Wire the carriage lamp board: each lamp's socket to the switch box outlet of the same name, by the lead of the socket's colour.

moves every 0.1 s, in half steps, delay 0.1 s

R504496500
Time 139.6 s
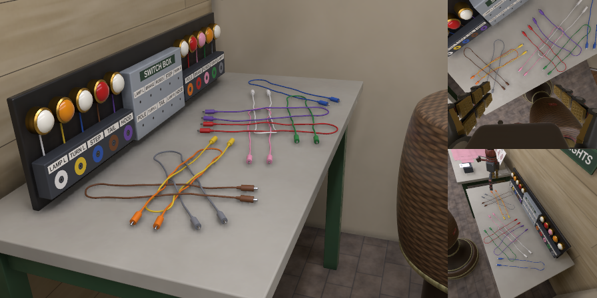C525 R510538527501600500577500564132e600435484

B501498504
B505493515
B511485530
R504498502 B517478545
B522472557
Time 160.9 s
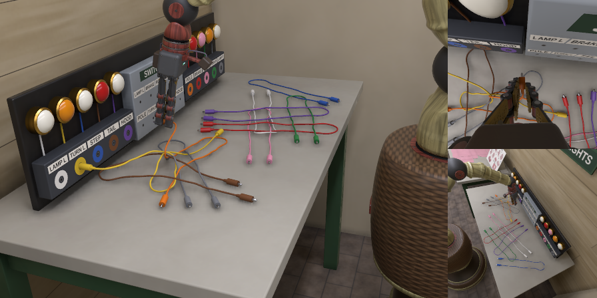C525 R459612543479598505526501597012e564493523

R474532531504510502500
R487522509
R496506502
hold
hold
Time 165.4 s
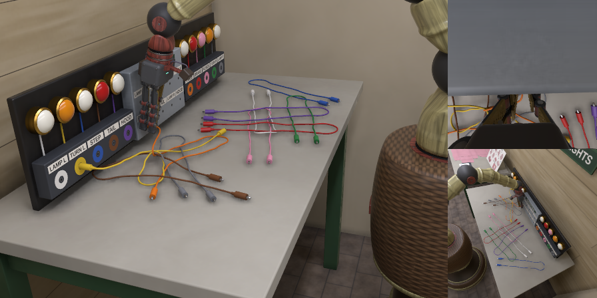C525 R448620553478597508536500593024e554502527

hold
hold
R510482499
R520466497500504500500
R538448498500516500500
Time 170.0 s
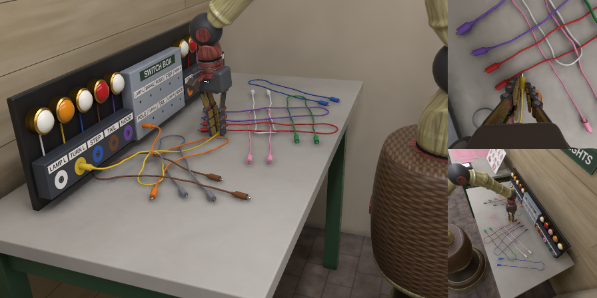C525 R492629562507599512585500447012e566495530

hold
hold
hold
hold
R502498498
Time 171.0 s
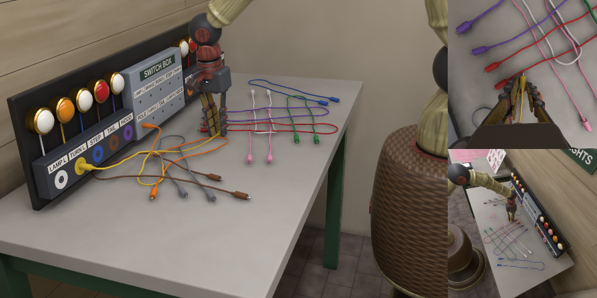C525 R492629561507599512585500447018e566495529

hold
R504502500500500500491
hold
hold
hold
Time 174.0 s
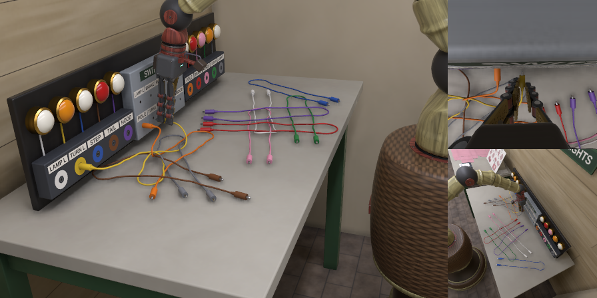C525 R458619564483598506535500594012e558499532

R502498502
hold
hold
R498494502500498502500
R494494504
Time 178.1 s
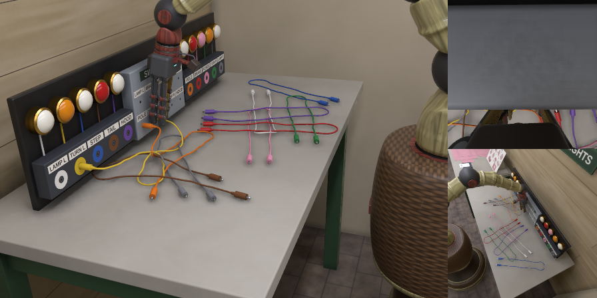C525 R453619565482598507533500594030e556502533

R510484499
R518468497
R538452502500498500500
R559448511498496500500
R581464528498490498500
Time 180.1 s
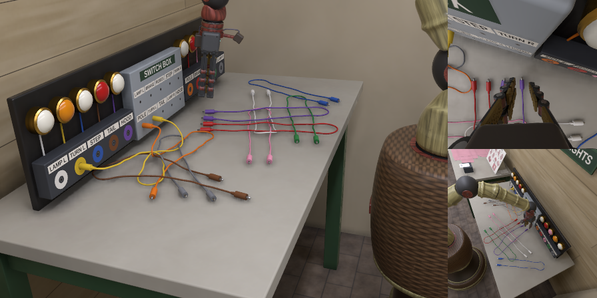C525 R483615607486599500504500600030e570498553

hold
R502496498500498500500
R506506496
R514520497500500500500
R520538495500502500500
R522552495
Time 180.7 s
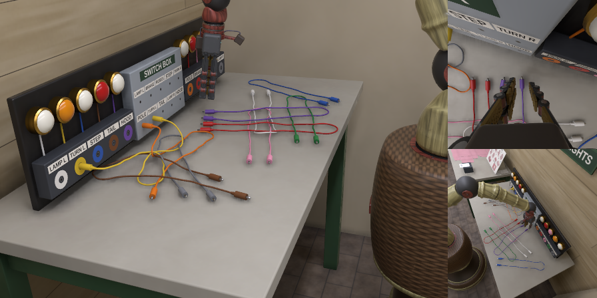C525 R484617607486599500503500600030e570498553

R520554495500502500500
R512548497
R504528500
hold
hold
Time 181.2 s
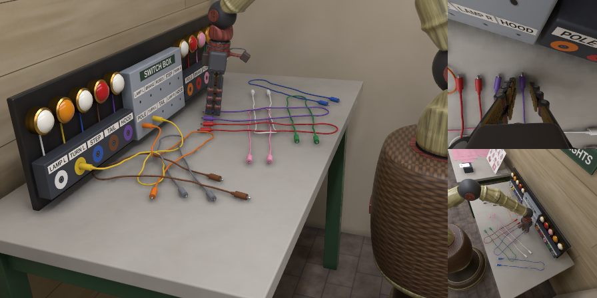C525 R488629606486599500504500600030e568502555

hold
R502500498502500500477
hold
hold
hold
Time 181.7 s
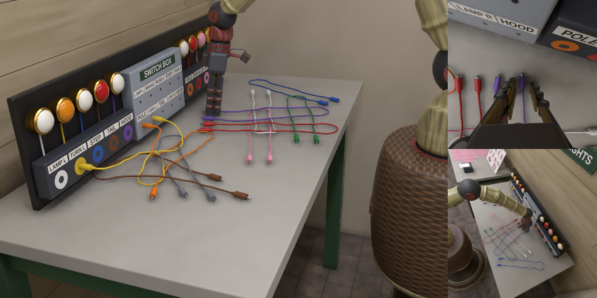C525 R488629606486599501504500600030e568502555

hold
hold
hold
hold
hold
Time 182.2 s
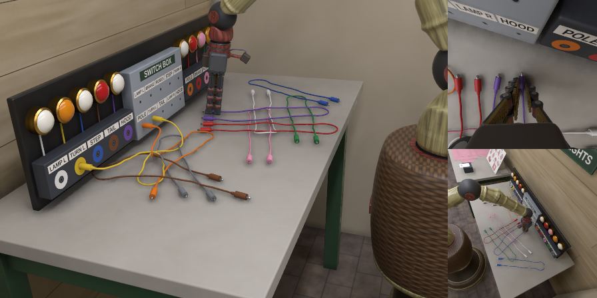C525 R488630606486599501504500600013e568502555

hold
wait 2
R502482500
R498464498500502500500
R486438493500512500500
R473428487500524500500
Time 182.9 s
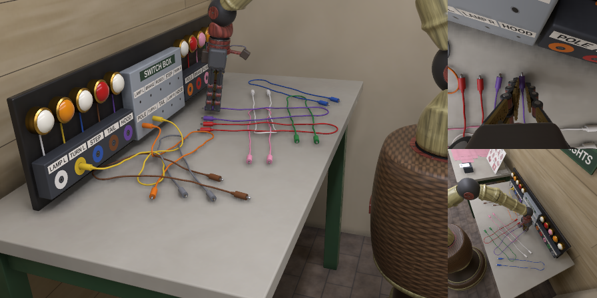C525 R487626606486599501506500600013e569500554

R451434481500538502500
R437460479498546500500
R443496487498536500500
R460520498500518500500
R484520503
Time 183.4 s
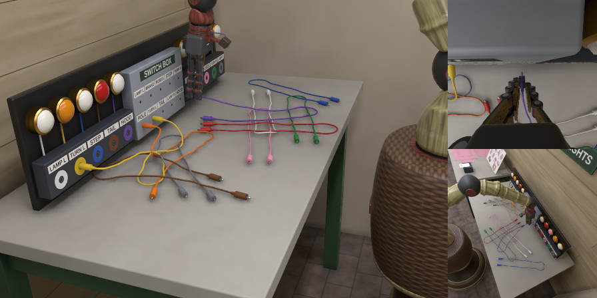C525 R474617603488599505535500594013e565500550

R498504502
hold
R504498498500500502500
hold
hold
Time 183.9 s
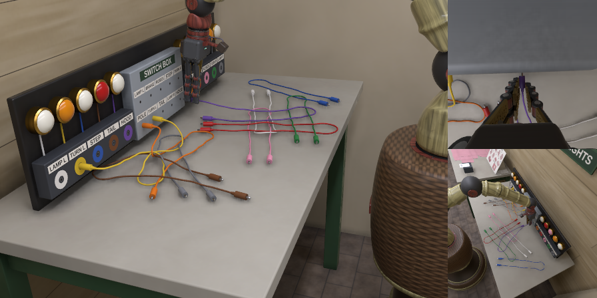C525 R473619603487599505536500593013e563502551

R500496500
hold
R498496500
R494496500
R492494502
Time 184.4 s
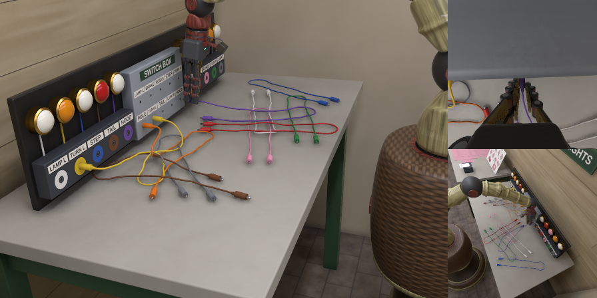C525 R473619603487599505536500593013e563502551

R492494502
R492494502
R492496502
R492496504502500502500
R492496504502500504500
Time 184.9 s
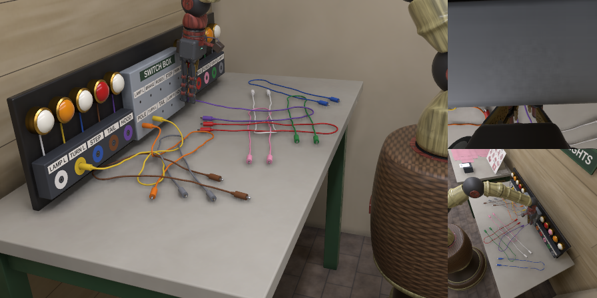C525 R470619604487599505536500593013e561504552

R490494503502500506500
R490492505504500508500
R488490505503500510500
R486488507
R482486507
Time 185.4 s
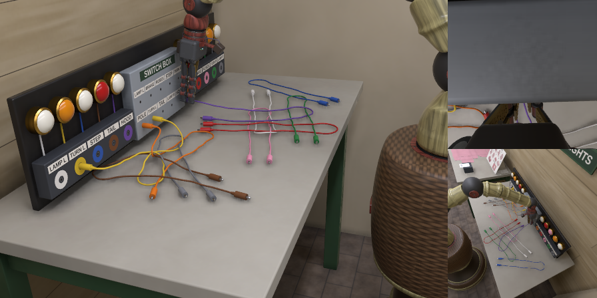C525 R470619604484599506536501593013e562504551

R479486509504500508500
R479484509
R482484507
hold
R481486509
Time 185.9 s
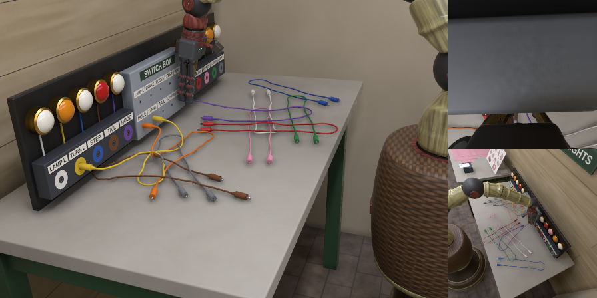C525 R469619604484599505536501593013e561505552

R482488507
R486490505
R490492505504502506500
R494494504
R498496502502500502500
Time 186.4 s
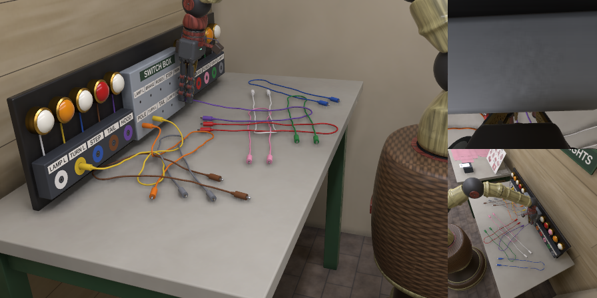C525 R469619604484598506536501593013e561505552

R502498500
R504498498
hold
R504498498
hold
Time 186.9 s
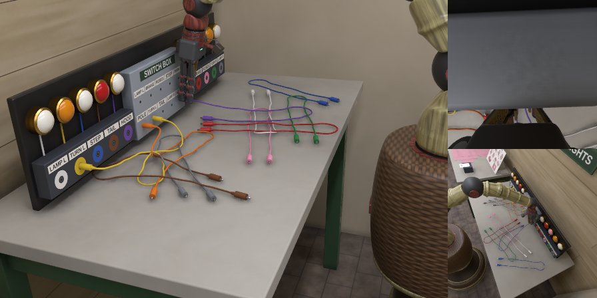C525 R469619604483598506536500593013e562503551

hold
R502498500500500500517
R500498500
hold
hold
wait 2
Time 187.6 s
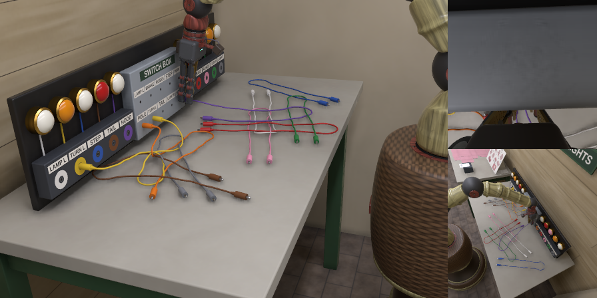C525 R469619604483598506536500593021e562504551

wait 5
R502496498
hold
hold
hold
R508480496
R519464489500498500500
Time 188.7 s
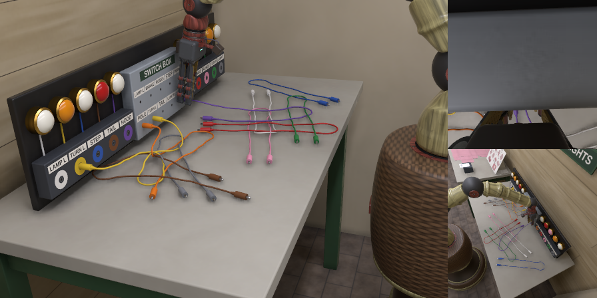C525 R469619604483598506536500593030e562503551

R534452468500490498500
R547460442500480496500
R548482418498468496500
R545508406498460494500
R536520420498464494500
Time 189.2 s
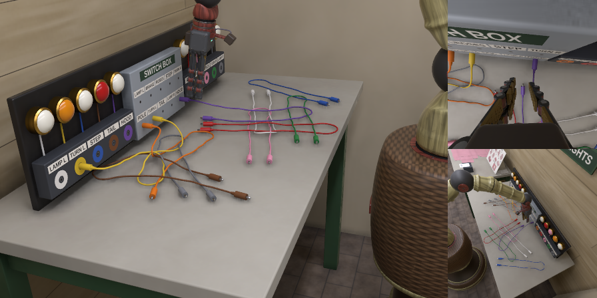C525 R478611591484599504520500598030e570494544

R525518441498472496500
R516510469498484498500
R509504486
hold
hold
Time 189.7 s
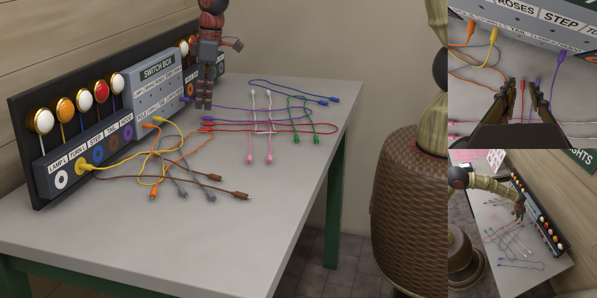C525 R482615580486599501503500600030e573492539

hold
R510512501500504500500
R520528499500508500500
R528548499500510500500
R526556501500510500500
R518552501
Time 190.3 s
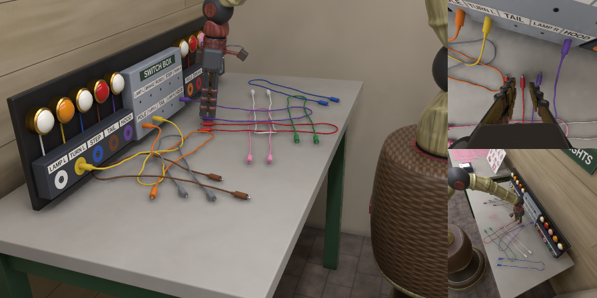C525 R486622580486599501508500600030e572492540

R510540501
R504520500
hold
R502500500500500500477
hold
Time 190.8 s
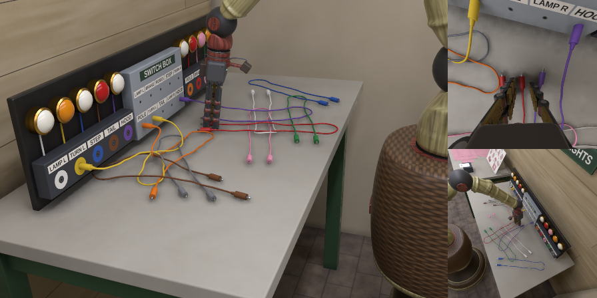C525 R487629580486599501510500599030e570495541

Re490498503
hold
hold
hold
hold
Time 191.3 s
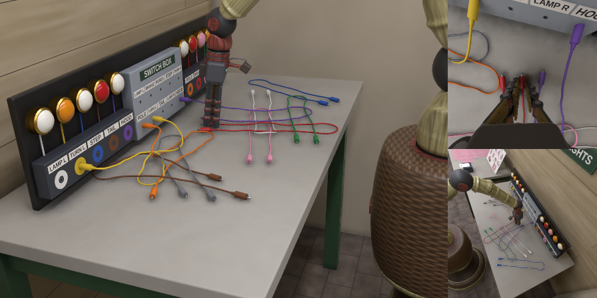C525 R487630580486599501510500599013e570495542

hold
hold
hold
R504480500
R506462504500502500500
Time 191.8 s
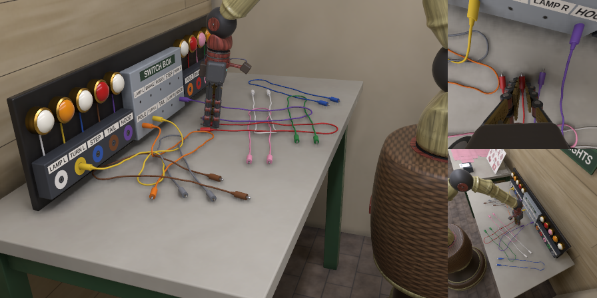C525 R487630580486599501510500599012e570495542

R511438525500504502500
R522430547500508502500
R532436580500512502500
R537450602500516502500
R528464618500518502500
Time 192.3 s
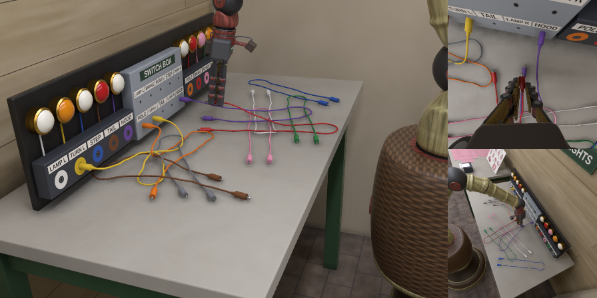C525 R492615592485599502517500599012e577490543

R512470623502518504500
R494478622504518502500
R480488621504518502500
R470500613504514502500
R467514594502512504500
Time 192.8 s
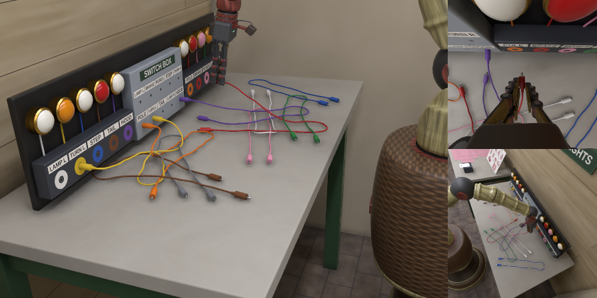C525 R492610623484599505532501595012e576495556

R471526561
R476530531504504502500
R486522507
R492508498
hold
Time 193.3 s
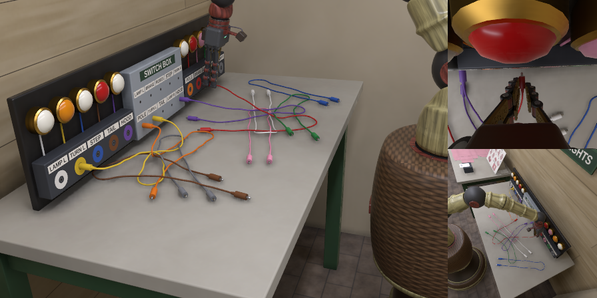C525 R486617635483598507536500593012e570505566

hold
hold
hold
hold
hold
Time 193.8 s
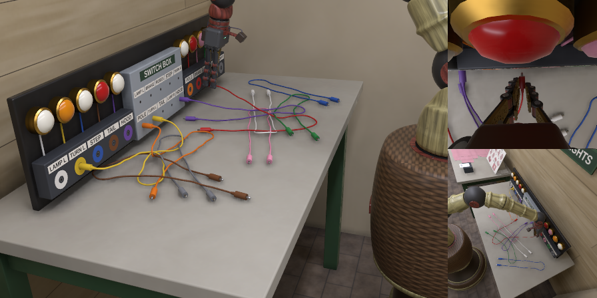C525 R486617635483598507536500593012e569506566

R500494496
hold
hold
hold
R498498500
R494498502498500500500
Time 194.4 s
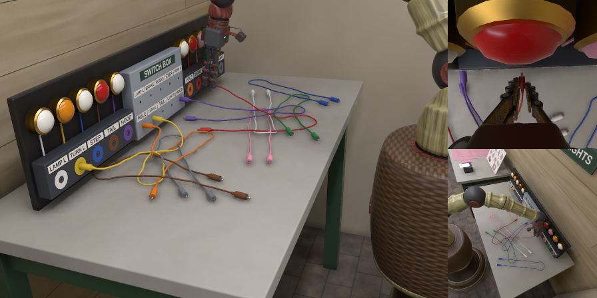C525 R486617635483598507536500593012e569505566

R490496501
R490496501
R492496500
R494496500502500502500
R492492502502500504500
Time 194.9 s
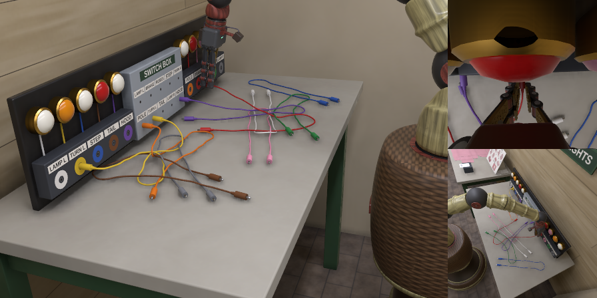C525 R483618636483598506536501593012e568507567

R490490503502500506500
R488488503504500508500
R488488503504500508500
R486486503504500508500
R484484505
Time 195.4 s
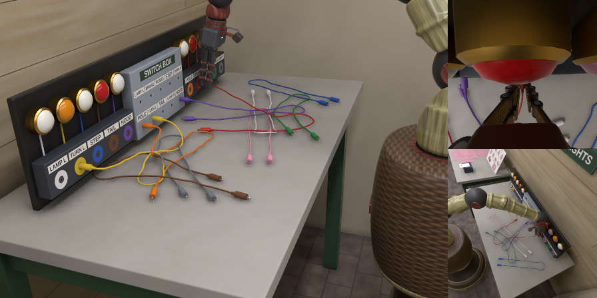C525 R482617636480598507536501593013e568507567

R484484505504500506500
R482482505
R482484505506500508500
R484488505
R486490505504500506500
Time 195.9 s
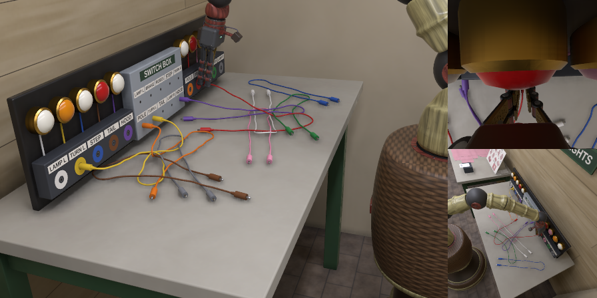C525 R481617637479598507536501593013e567508567

R490492503
R492494502502500504500
R496496500502500502500
R500498498
R504500496
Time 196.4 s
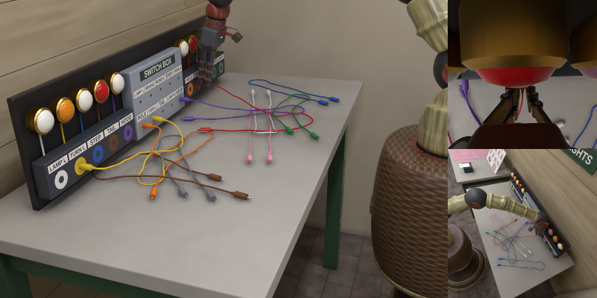C525 R481617637479597507536501593012e568508567

hold
R504500496500500500500
hold
hold
R502500496500500498517
R500500498
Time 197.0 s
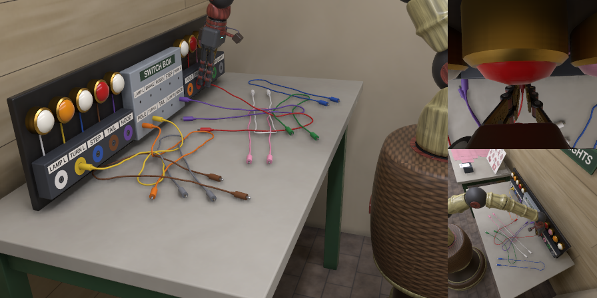C525 R481617637478597508536501593012e568507566

hold
hold
hold
hold
hold
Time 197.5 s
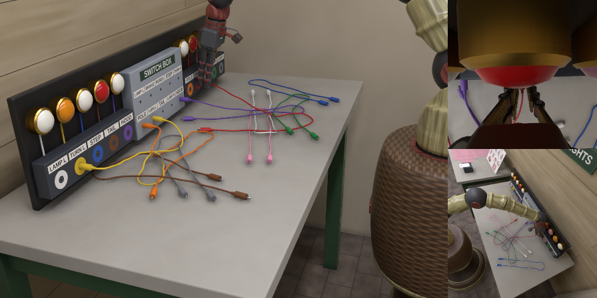C525 R481618637479597508536500593021e568507567

hold
hold
hold
R508482494
R517466489
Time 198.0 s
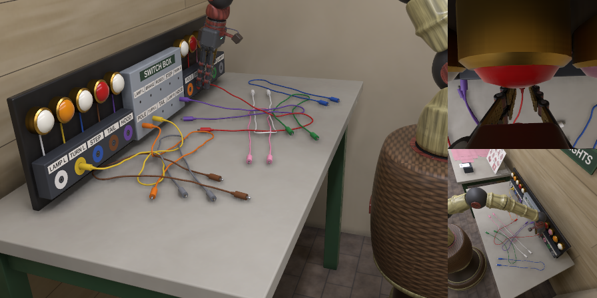C525 R481617637479597508536500593030e568507567

R530450472500498500500
R537446450
R540462422498494498500
R539482400498492496500
R536502386498490494500
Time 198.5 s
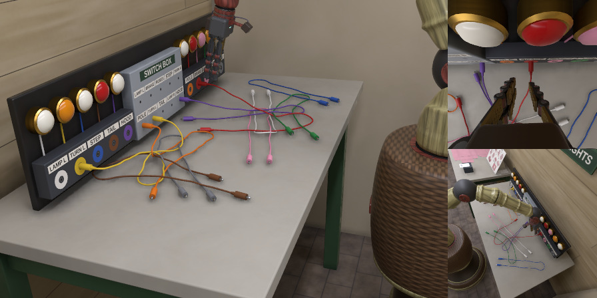C525 R489608625479598507533501594030e575497559

R528504383498490496500
R512506380498488496500
R492508381498488494500
R468512386498488494500
R451514395498488494500
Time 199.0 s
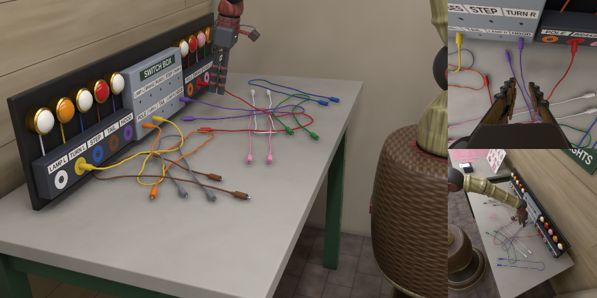C525 R492610595483598505524499597030e581488544

R449516403498488496500
R457516410496490496500
R474512427498492498500
R487508445498494500500
R498504470
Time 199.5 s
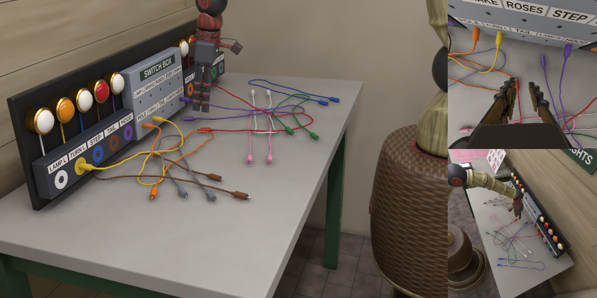C525 R481614573486599503516499599030e573490536

R501500488498498500500
hold
hold
hold
hold
R504496502
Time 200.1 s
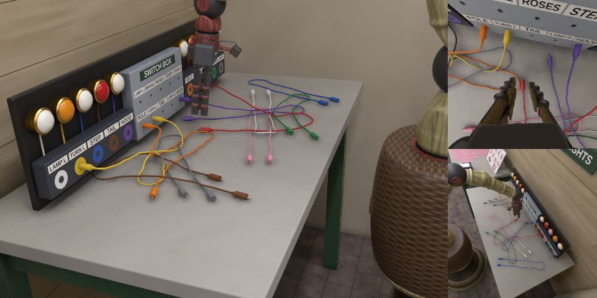C525 R481615570486599502514500599030e573490534

R506498504
hold
hold
hold
R486502507500498500495
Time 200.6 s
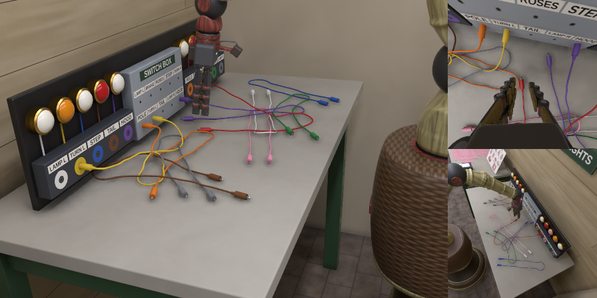C525 R481615570486599502515500599030e573490534

R467510512500496500500
R453526520500494500500
R451536519500494500500
R469544514500496502500
R492546504
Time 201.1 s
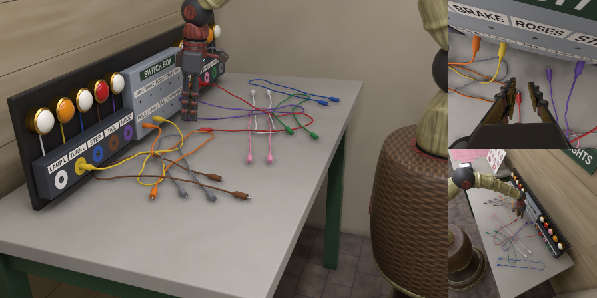C525 R471622574487599501511500599025e565496538

R507536490
R507520478
R515508479
R527502485
R536498494
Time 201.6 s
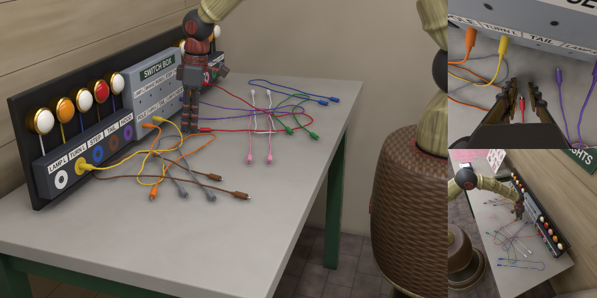C525 R473629571486599502510500599025e562499538

R540496498
R540498498
R540498496
R536498498
R532498498
